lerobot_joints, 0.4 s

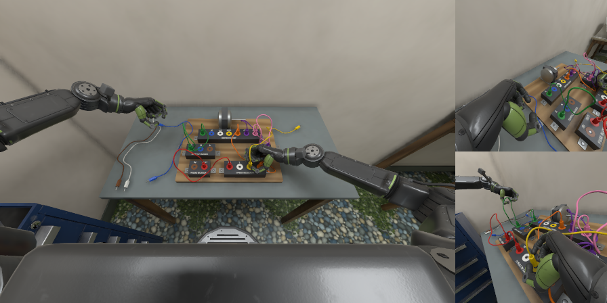R joints 39 56 -70 104 130 -29 -22, 379 -77 63, -37 73 -58, 84 53 13, 10, tips 17 29 108, 18 64 107, 6 43 73, -10 40 65, -22 40 57. L joints 87 63 -102 83 137 -45 -17, 518 253 154, -24 -54 -81, -91 42 -1, 12, tips 17 -28 107, 17 -66 108, 6 -44 74, -10 -40 66, -22 -39 60. Torso joints 429. Base. Head 0 56. Camera 93 1 586, 56 0 -83, 0 -100 0
{"right_j1.pos": 38.7, "right_j2.pos": 56.5, "right_j3.pos": -69.7, "right_j4.pos": 103.9, "right_j5.pos": 129.9, "right_j6.pos": -28.6, "right_j7.pos": -21.6, "right_grip.pos": 10, "right_thumb_x.pos": 17.4, "right_thumb_y.pos": 29.2, "right_thumb_z.pos": 108.0, "right_index_x.pos": 17.9, "right_index_y.pos": 64.4, "right_index_z.pos": 107.5, "right_middle_x.pos": 6.0, "right_middle_y.pos": 43.3, "right_middle_z.pos": 72.8, "right_ring_x.pos": -10.0, "right_ring_y.pos": 40.4, "right_ring_z.pos": 64.8, "right_little_x.pos": -21.8, "right_little_y.pos": 39.7, "right_little_z.pos": 57.2, "left_j1.pos": 87.1, "left_j2.pos": 62.9, "left_j3.pos": -101.6, "left_j4.pos": 83.3, "left_j5.pos": 137.3, "left_j6.pos": -44.8, "left_j7.pos": -17.4, "left_grip.pos": 13, "left_thumb_x.pos": 17.3, "left_thumb_y.pos": -27.8, "left_thumb_z.pos": 106.5, "left_index_x.pos": 17.4, "left_index_y.pos": -66.1, "left_index_z.pos": 107.6, "left_middle_x.pos": 6.0, "left_middle_y.pos": -43.6, "left_middle_z.pos": 74.2, "left_ring_x.pos": -10.0, "left_ring_y.pos": -40.3, "left_ring_z.pos": 66.1, "left_little_x.pos": -21.5, "left_little_y.pos": -39.1, "left_little_z.pos": 59.7, "t1.pos": 429.4, "forward.pos": 0.0, "left.pos": 0.0, "turn_left.pos": 0.0, "pan.pos": 0.1, "tilt.pos": 56.1}

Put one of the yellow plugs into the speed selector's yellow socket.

{"right_j1.pos": 39.9, "right_j2.pos": 56.7, "right_j3.pos": -70.9, "right_j4.pos": 103.8, "right_j5.pos": 128.8, "right_j6.pos": -28.7, "right_j7.pos": -19.9, "right_grip.pos": 11, "right_thumb_x.pos": 16.1, "right_thumb_y.pos": 28.1, "right_thumb_z.pos": 106.5, "right_index_x.pos": 17.9, "right_index_y.pos": 63.4, "right_index_z.pos": 107.5, "right_middle_x.pos": 5.7, "right_middle_y.pos": 43.3, "right_middle_z.pos": 73.5, "right_ring_x.pos": -9.9, "right_ring_y.pos": 40.3, "right_ring_z.pos": 66.2, "right_little_x.pos": -20.7, "right_little_y.pos": 38.6, "right_little_z.pos": 61.3, "left_j1.pos": 87.1, "left_j2.pos": 62.9, "left_j3.pos": -101.6, "left_j4.pos": 83.2, "left_j5.pos": 137.3, "left_j6.pos": -44.8, "left_j7.pos": -17.4, "left_grip.pos": 13, "left_thumb_x.pos": 17.3, "left_thumb_y.pos": -27.8, "left_thumb_z.pos": 106.5, "left_index_x.pos": 17.8, "left_index_y.pos": -65.9, "left_index_z.pos": 107.4, "left_middle_x.pos": 5.9, "left_middle_y.pos": -43.7, "left_middle_z.pos": 74.5, "left_ring_x.pos": -10.0, "left_ring_y.pos": -40.1, "left_ring_z.pos": 65.4, "left_little_x.pos": -20.8, "left_little_y.pos": -39.2, "left_little_z.pos": 58.8, "t1.pos": 429.4, "forward.pos": -0.1, "left.pos": 0.1, "turn_left.pos": 0.0, "pan.pos": 0.1, "tilt.pos": 55.9}
